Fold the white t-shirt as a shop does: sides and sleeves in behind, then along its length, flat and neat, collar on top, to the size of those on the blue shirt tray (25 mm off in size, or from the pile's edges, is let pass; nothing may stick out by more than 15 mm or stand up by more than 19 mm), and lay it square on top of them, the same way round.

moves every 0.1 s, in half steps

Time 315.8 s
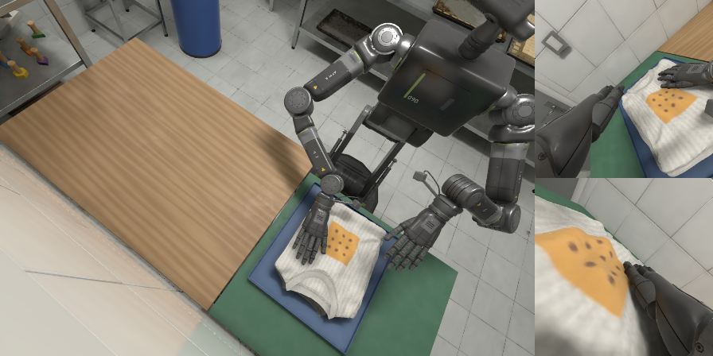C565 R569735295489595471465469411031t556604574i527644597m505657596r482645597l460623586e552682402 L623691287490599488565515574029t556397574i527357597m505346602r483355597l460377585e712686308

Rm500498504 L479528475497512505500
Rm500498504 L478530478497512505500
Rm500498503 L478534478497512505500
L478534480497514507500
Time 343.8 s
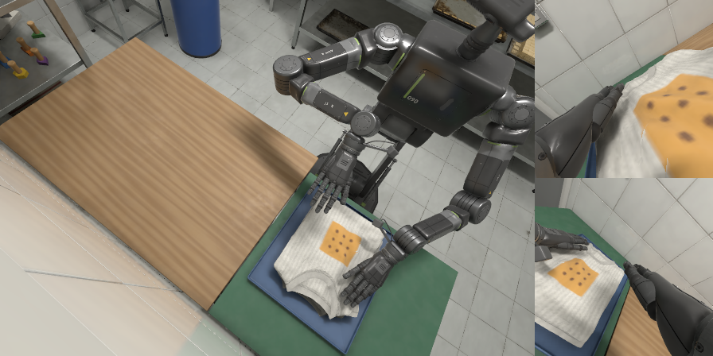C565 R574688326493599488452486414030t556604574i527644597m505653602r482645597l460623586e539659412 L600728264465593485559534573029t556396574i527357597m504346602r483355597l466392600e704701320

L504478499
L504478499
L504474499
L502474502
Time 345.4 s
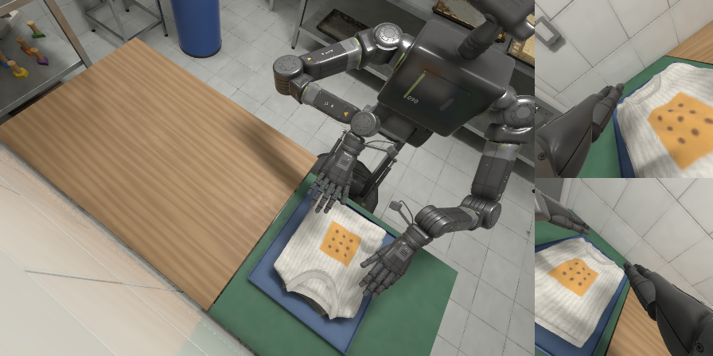C565 R574688326493599488452486414030t556604574i527644597m505653602r482645597l460623586e539659412 L608706271478597487560524576029t556396574i527357597m504346602r483355598l466392600e705694313

L528466530501498494500
L528464532501498494500
L530464533503498491500e510484488
L531466535503500491500
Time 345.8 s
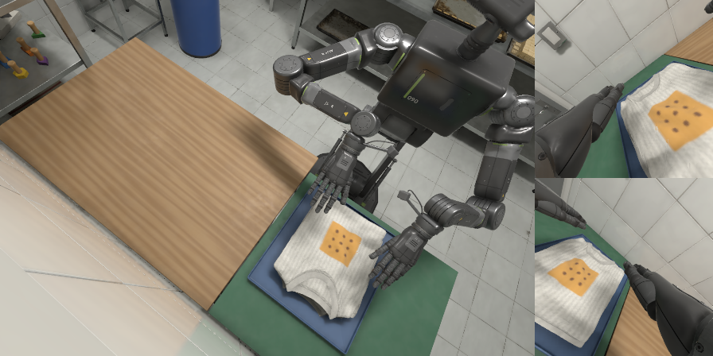C565 R574687326493599488452486414030t556604574i527644597m505653602r482645597l460623586e539659412 L614699277483598487560521577029t556396574i527357597m504346602r483355598l466392600e707692312

L533466537503500491500
L533466539501498494500
L535466538501498494500
L533470539503498493500
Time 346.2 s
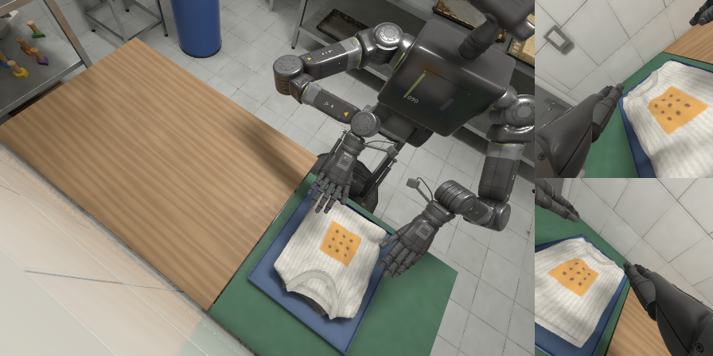C565 R574688325493599488452486414030t556604574i527644597m505653602r482645597l460623586e539659412 L620693285487598488560518578029t556396574i527357597m504346602r483355598l466392600e709690311

L530472533503498493500
L525476528
L520482523501500496500
L515488518
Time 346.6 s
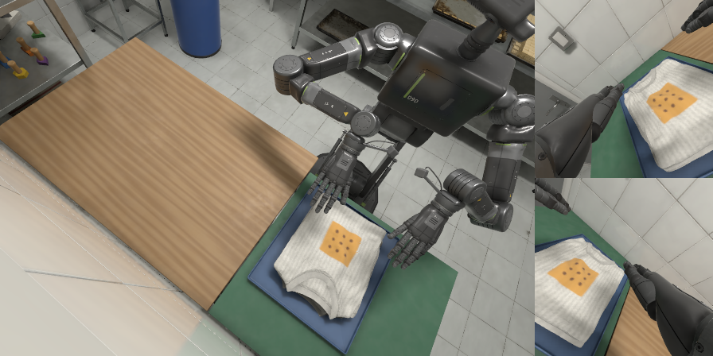C565 R574688326493599488452486414030t556604574i527644597m505653602r482645597l460623586e539659412 L626688290491599489560515579029t556396574i527357597m504346602r483355598l466392600e710689310

L510492510
hold
hold
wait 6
Ll498497497
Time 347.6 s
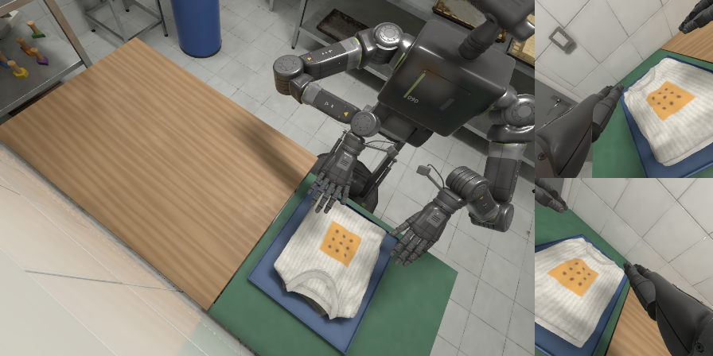C565 R574688325493599488452486414030t556604574i527644597m505653602r482645597l460623586e539659412 L627688291491599489560514579029t556396574i527357597m504346602r483355598l466392600e710689309

Ll496497498
hold
Ll498496497
hold
Ll499497497
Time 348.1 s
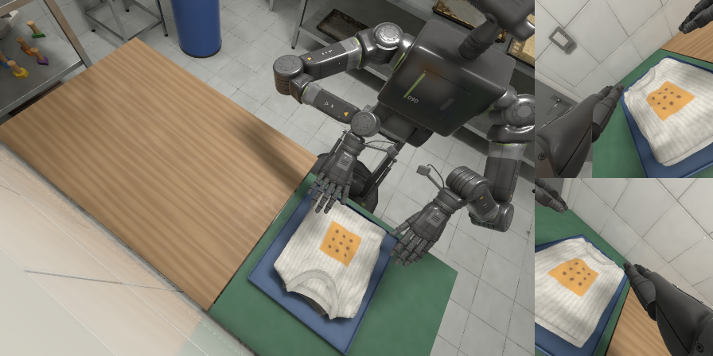C565 R574688325493599488452486414030t556604574i527644597m505653602r482645597l460623586e539659412 L627688291491599489560514579029t556396574i527357597m504346602r483355598l462387596e710689309

Ll499497497
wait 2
R500506498498500500500 L494504501498502500500
R499514494496498503500 L486514500496504503500
R498524488494498503500 L475526498497506505500
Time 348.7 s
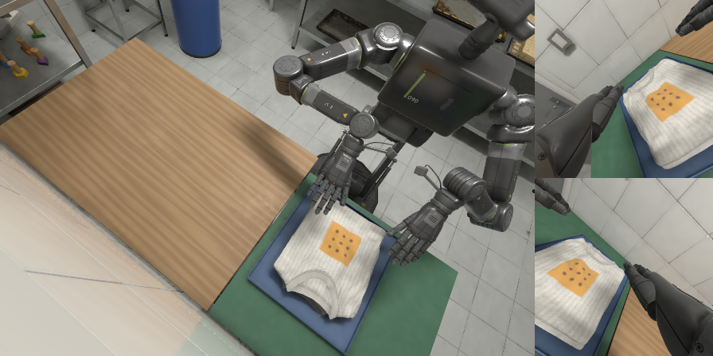C565 R574689325492599486453484413030t556604574i527644597m505653602r482645597l460623586e539660412 L625689291490599488561516578029t556396574i527357597m504346602r483355598l462387595e710689310

R497532482494498503500 L469534497495510505500
R496542478491496504500 L461542497493512507500
R494550477489496506500 L457548495492514510500
R494552477489496506500 L454552494492516510500
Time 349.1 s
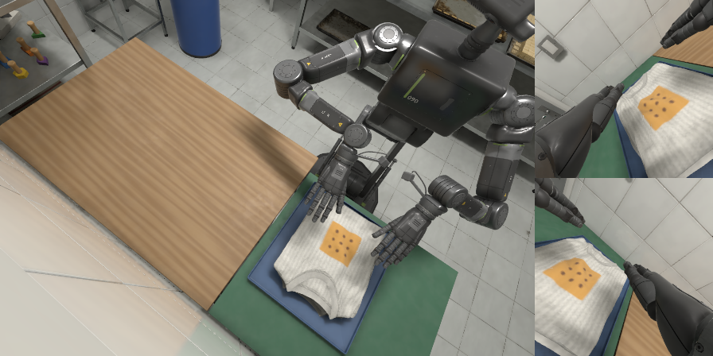C565 R573698320489597480455478414030t556604574i527644597m505653602r482645597l460623586e540665413 L616698290484598485567522571029t556396574i527357597m504346602r483355598l462387595e710693313

R496552476489496506500 L459552495492518510500
R494550479489494504500 L462550494492516510500
R495548481487494504500 L466548494492516512500
R493546483487496506500e506524509 L470546493490516512500
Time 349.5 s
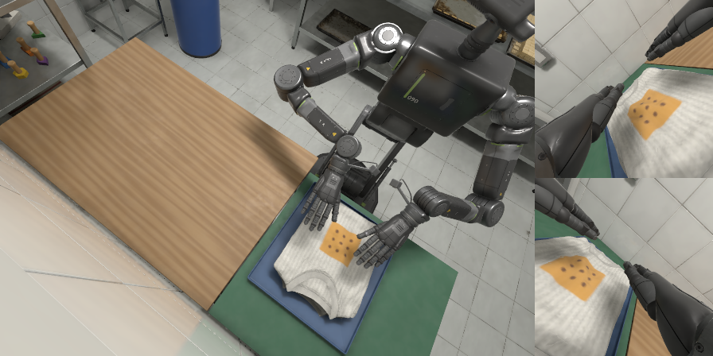C565 R571708315487595473459470414030t556604574i527644597m505653602r482645597l460623586e541671414 L608708288476595482573530562029t556396574i527357597m504346602r483355598l462387595e711697316

R495546485487496506500 L475546494490516512500
R495546485489496506500 L481544493492516510500e518508509
R496544487489496504500 L484544491492516510500e517504507
R494542489491496504500 L488542490493514507500
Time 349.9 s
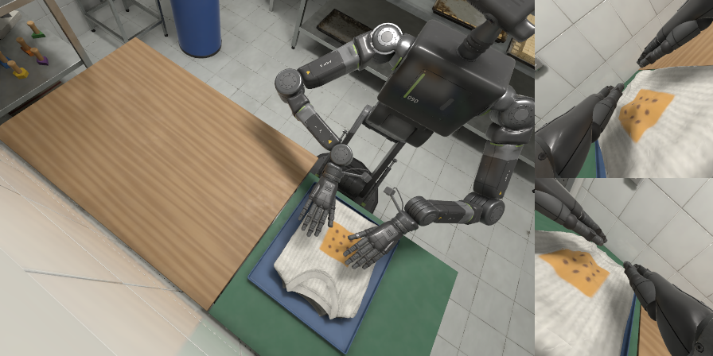C565 R570717312485593465462462416030t556604574i527644597m505653602r482645597l460623586e543676416 L604717286468593479577538551029t556396574i527357597m504346602r483355598l462387595e714699319

R494540491492498503500 L492542491495510507500
R494536491 L494538491
R497536492 L497536492498502502500
R497532494 L495532495
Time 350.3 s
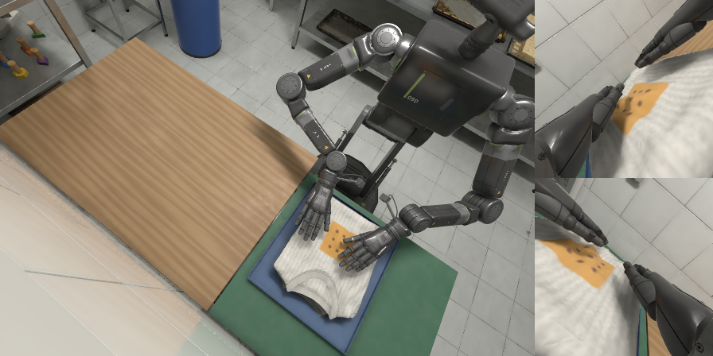C565 R569725310484591463463460416030t556604574i527644597m505653602r482645597l460623586e545680416 L603725284466591479578540548029t556396574i527357597m504346602r483355598l462387595e715701320

R498530498 L498530498
R500526500 L500526500
R500524502 L502524502
R502522502 L502522502
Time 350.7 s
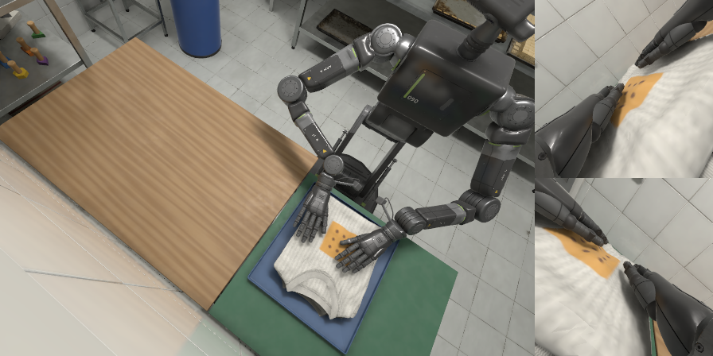C565 R568731309484591463463460416030t556604574i527644597m505653602r482645597l460623586e547683417 L602731284466591478578541548029t556396574i527357597m504346602r483355598l462387595e715703322

R502520500e504504497 L502522502
R502520500 L500518502
R500516502 L500516500
R501514504 L500512502
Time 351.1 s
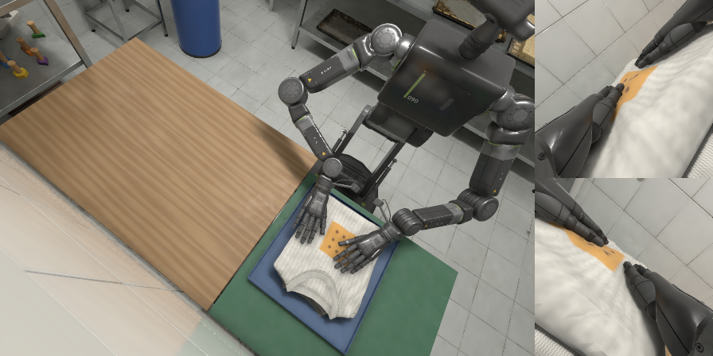C565 R569735309484591463463460416030t556604574i527644597m505653602r482645597l460623586e548684416 L602734284466591478578541548029t556396574i527357597m504346602r483355598l462386595e715704324

R500508502 L502510502
R500504500 L502508502l499497497
R502502500m500500499
hold
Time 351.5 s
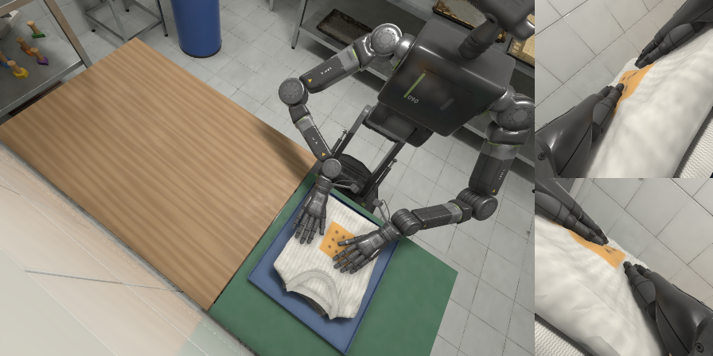C565 R569736309484591463463459416030t556604574i527644597m505653602r482645597l460623586e548685416 L602736284465591478578541548029t555396574i527357596m504346602r483355598l462385594e715704324

Ll500497497
R500500502
Rm500500501
Rr501500500 Ll499497497
hold
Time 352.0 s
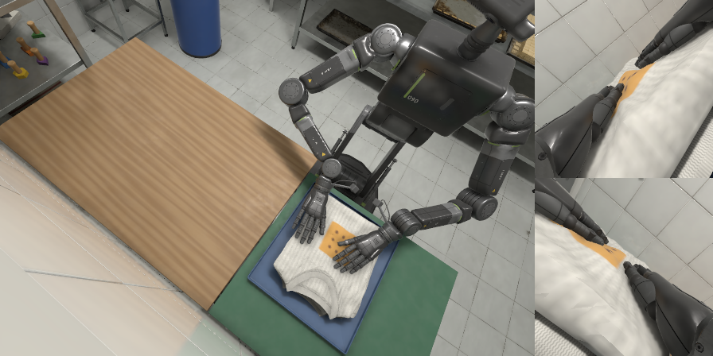C565 R569736309484591463463459416030t556604574i527644597m505654602r482645597l460623586e548685416 L602736284465591478578541548029t555396574i527357596m504346602r483355597l462383592e715705324

hold
Ll499497497
R500496500
R500492500t499500501 L500494500l499497497
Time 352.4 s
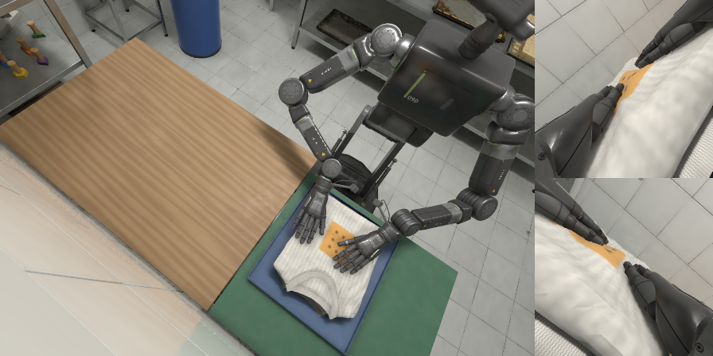C565 R568736309484591463463459416030t556604574i527644597m505653602r483645597l460623586e548685416 L602736284465591478578541548029t555396574i527357596m504346602r483355597l461380589e715704324

R500486500 L500488500l499498497
R502480502 L500480502l499498497
R502474502500498500500t500501500 L502474502l500497497
R500470502 L500468502l500497497
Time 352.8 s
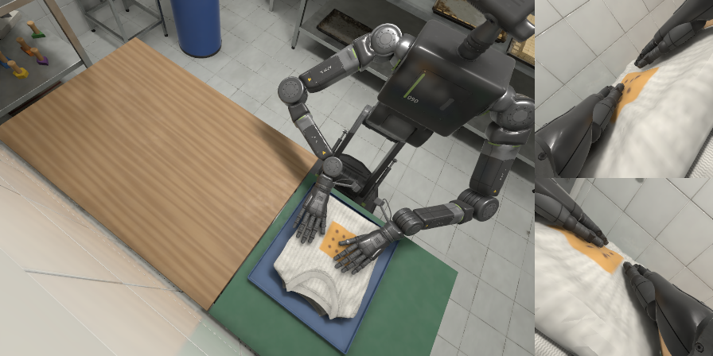C565 R569732309484591463464459416030t556604575i527644597m505653602r483645597l460623586e548684416 L602732284466591478578541548029t556396574i527357597m504346602r483355598l460378587e715704323

R500468500 L500468500
R502472500t497501500 L500472502l499498497
R502478500t495502500 L502480502l499498497
Rt499501500
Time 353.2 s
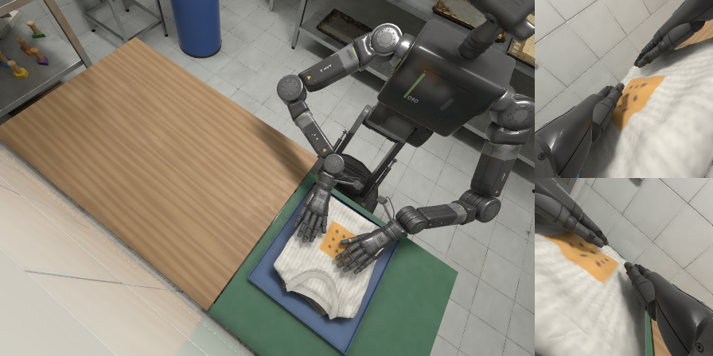C565 R569728309484591463464460416028t553605575i527644597m505653602r483645597l460623586e546682416 L602728284466591479578540548029t556396574i527357597m504346602r483355598l460377585e715702322

Rt502499500 Ll500498497
Rt502499500
Rt501500500 Ll500501500
Rt499501500
Rt501500500 Ll500501500
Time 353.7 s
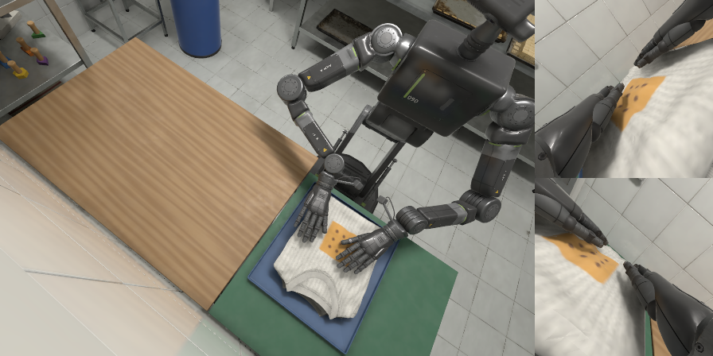C565 R568728309484591463464460416029t555604574i527644597m505653602r483645597l460623586e546682416 L602728284466591478578541548029t556396574i527357597m504346602r483355598l460379588e715702322

Ll500501500
Rt498501500
Rt499500500 Ll499497496
Rt501499500 Ll499496495
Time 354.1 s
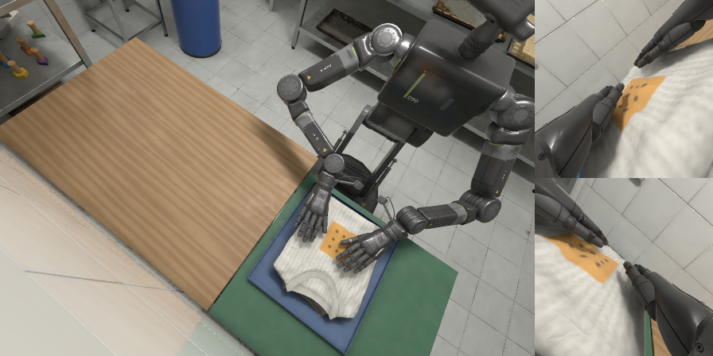C565 R569728309484591463464460416029t555604574i527644597m505653602r483645597l460623586e546682416 L602728284466591478578541548029t556396574i527357597m504346602r483355598l461382591e715702322

Rt498501500
Rt500501500
R505496505 L505498503
R511496514t498501500 L510496510
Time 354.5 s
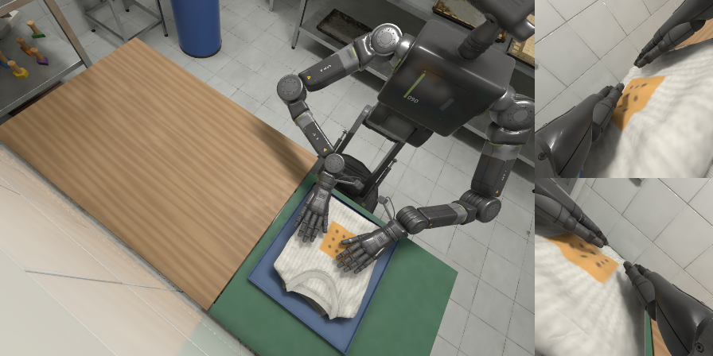C565 R569728309484591463464460416029t556604574i527644597m505653602r483645597l460623586e546682416 L603728284466591478578541548029t556396574i527357597m504346602r483355598l460380589e715702322

R517496527t499500500 L519496517500498500500
R528496544t501499500 L529494525
R536496555t498500500 L538496532500498500500
R539496558t500500501e497506531 L540494533500498500500
